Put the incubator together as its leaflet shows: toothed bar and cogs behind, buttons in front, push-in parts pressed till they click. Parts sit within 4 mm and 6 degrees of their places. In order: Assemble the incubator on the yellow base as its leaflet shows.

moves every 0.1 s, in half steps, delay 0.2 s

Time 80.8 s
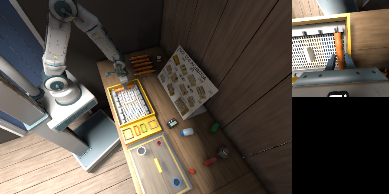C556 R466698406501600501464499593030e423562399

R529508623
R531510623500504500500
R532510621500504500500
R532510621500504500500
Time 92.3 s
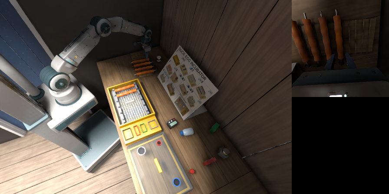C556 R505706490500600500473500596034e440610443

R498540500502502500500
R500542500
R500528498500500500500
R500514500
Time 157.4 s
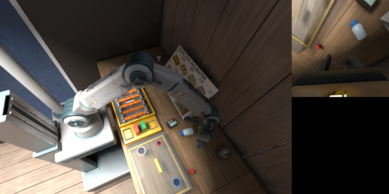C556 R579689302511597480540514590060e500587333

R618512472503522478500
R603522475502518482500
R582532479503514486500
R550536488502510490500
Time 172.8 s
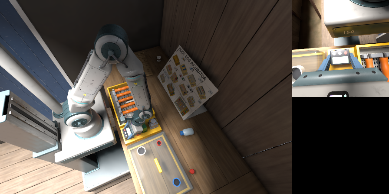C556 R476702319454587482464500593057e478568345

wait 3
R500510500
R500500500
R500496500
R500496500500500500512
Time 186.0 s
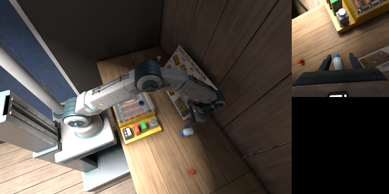C556 R561690330455589492493506600058e506597336

R525554489505488505500
R509536496
R502516500500498498500
hold
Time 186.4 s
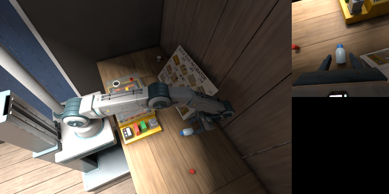C556 R570702325450586491481500598058e517621331

hold
hold
hold
R500524500
R502546500
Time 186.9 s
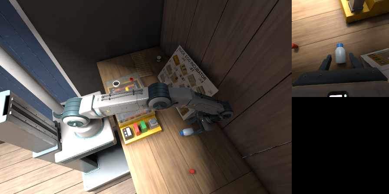C556 R570703326451586490480500598058e517622332

R502554500
R500546500
R498534500
R500522500
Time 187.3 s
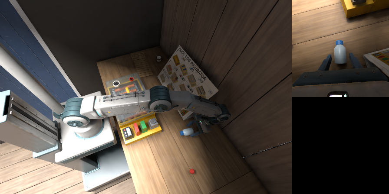C556 R571712326451586490480500598058e518627332

R500512500
hold
hold
R500500500500500500473
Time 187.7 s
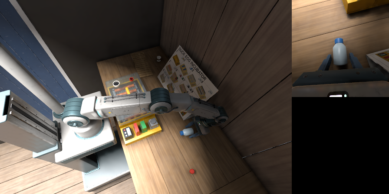C556 R571716326451586490480500598058e519631331

hold
hold
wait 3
R500478502502498500500
R495454503506496499500
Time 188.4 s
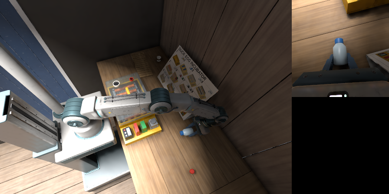C556 R571716326451586490480500598040e519631331

R475424513524486495500
R450406524542476493500
R425404535554468487500
R411418543559464484500
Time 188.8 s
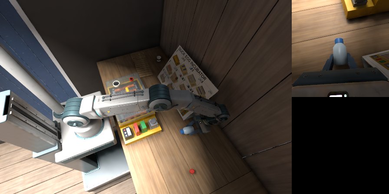C556 R569708327452588495475492597040e516620330

R407430546561462480500
R407436544562462476500
R409438542561462472500
R411436543560462468500
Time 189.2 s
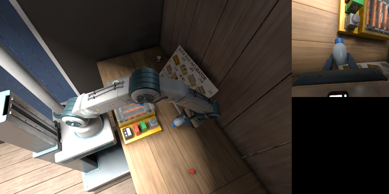C556 R551690335462590521450461577040e501588320

R414436541558464465500
R414436541557466461500
R412434541556468457500
R407432542553468454500
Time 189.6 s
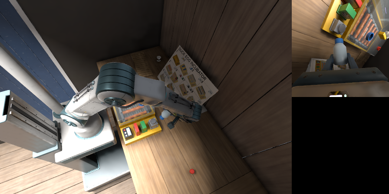C556 R532677345473582550422451539040e482571307

R403430543551472454500
R403436545548476455500
R410466538541480460500
R426498531532486466500
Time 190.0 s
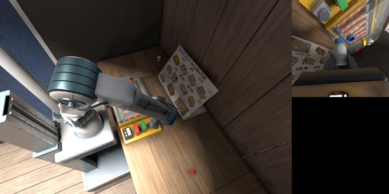C556 R513663354484566573404473504040e461561301

R457520518519492479500
R484526507508496491500
R498518502503498497500
hold
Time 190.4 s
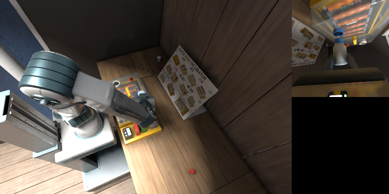C556 R497660360491551585400498490040e454558299

R500500500500500500500
hold
hold
hold
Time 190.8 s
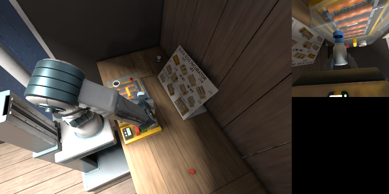C556 R497663361491550586401500489040e456560297

hold
R500504500
R500508500
R500510500
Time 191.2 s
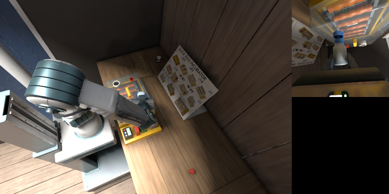C556 R497663361491550586401500489040e456560297

R500510500
R500512500
R500512500
R500512500
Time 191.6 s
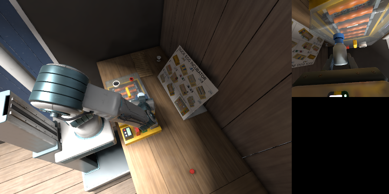C556 R497665361490550586401500489040e458561295

R500510500
R500510500
R500510500
hold
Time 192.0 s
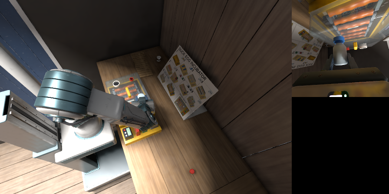C556 R497667361491550586401500489040e460563293

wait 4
R500500500500500500500
hold
hold
hold
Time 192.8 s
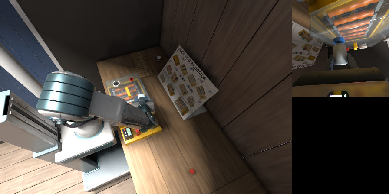C556 R497668361491550586401500489040e461564292

hold
hold
hold
hold
R500500500500500500512
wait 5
R500482500
R500462500
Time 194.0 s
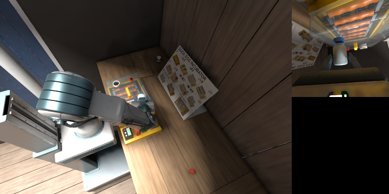C556 R497668361491550586401500489052e461564292

R500442498498502500500
R506430491495502503500
R531446462488506508500
R558476427481512512487
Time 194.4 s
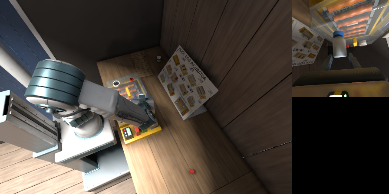C556 R497661360491550586401500490052e454559298

R575512406476516515500
R578540402474520517500
R578554404470524516500
R578558402468526516500
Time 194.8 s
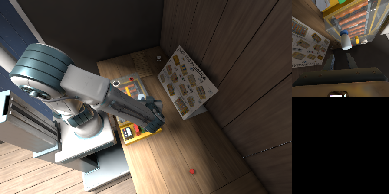C556 R508655347493560579400491498039e450556302

R578556400466528515500
R579556398467530513500
R578556400467532511500
R578556400465534511500
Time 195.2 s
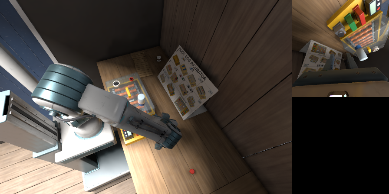C556 R524666326498576565404481519039e461562295

R579556398465536509500
R579554398468536506500
R579554398471536504500
R578554400471534502500
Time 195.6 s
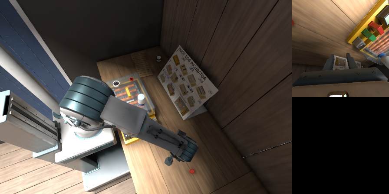C556 R540677304504589545414480547039e472569292

R578560404473532500500
R572564409476530499500
R557574426480526498500
R539576449484520497500
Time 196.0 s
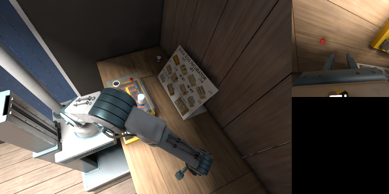C556 R557689282510597524429490570039e485580291

R520564474488512498500
R508544491
R502522498
hold
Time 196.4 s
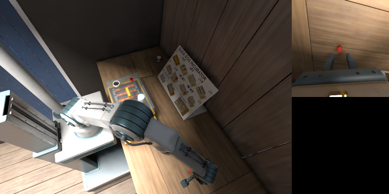C556 R566704270513598511440499580039e495591290

hold
hold
R500500502
hold
hold
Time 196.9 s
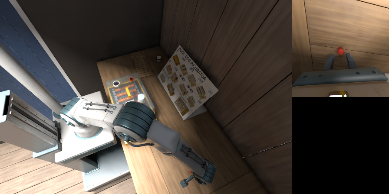C556 R566706270514599510440500580039e496592290

hold
R498520500
R498538502
R498540502
R500528500500502498500
R498514500
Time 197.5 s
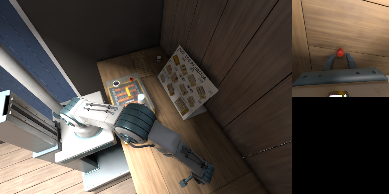C556 R566710270514599510440500580039e497595289

hold
hold
R500500500500500500474
R500500500
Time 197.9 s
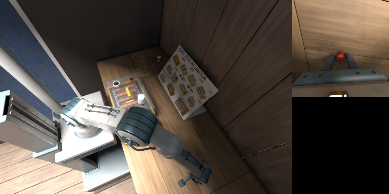C556 R565714270514598510441500581039e498597288

hold
hold
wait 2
R500478502
R498456508
